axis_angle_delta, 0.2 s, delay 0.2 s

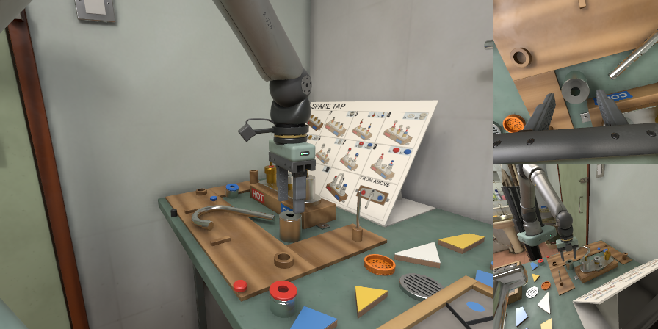R 561 -110 82, 0 0 -100, 61 79 0, 60. Base. Camera 76 -345 285, 80 56 -23, 56 -82 -4

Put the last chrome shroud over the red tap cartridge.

position: 0.0 0.0 -3.0; rotation: 0.08 -0.04 -1.00 0.1
base: 0.0 0.0 0.0
